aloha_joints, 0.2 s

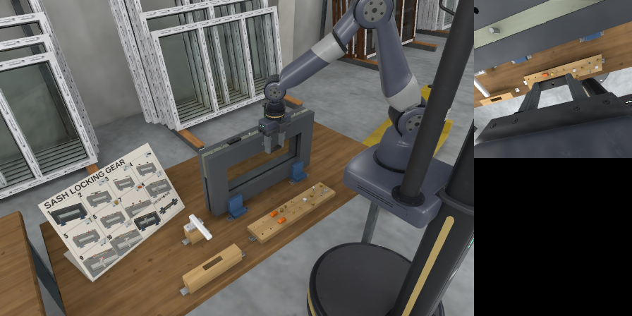R joints -45 34 93 0 53 46, 361 305 1011, 0 0 -100, -1 -100 0, 53. Torso joints 588. Base. Camera -336 953 1629, 67 -47 -57, -60 -80 -6
[-0.791, 0.591, 1.629, 0.002, 0.923, 0.797, 0.48, 0.588, 0.000, 0.000, 0.000]

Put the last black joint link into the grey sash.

[-0.711, 0.512, 1.634, -0.002, 1.000, 0.721, 0.39, 0.588, 0.000, 0.000, 0.000]
